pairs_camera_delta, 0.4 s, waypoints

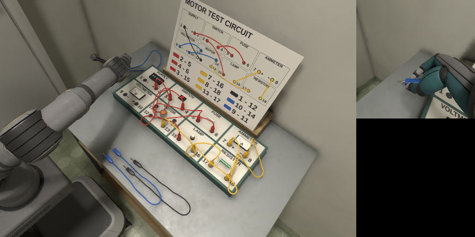R -234 -201 900, -51 16 85, 53 -72 45, 2, tips 12 28 104, 14 48 105, 6 37 53. Base. Camera 744, 4 -54 -84

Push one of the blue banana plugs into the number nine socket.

position x=+12 y=+7 z=-59 rotation rx=-13.9 ry=+23.9 rz=-13.9 grip=-2 thumb thumb_x=+3 thumb_y=+16 thumb_z=-6 index index_x=+1 index_y=-15 index_z=-6 middle middle_x=+0 middle_y=+0 middle_z=+0 | base forward=+0 left=+0 turn_left=+0.0
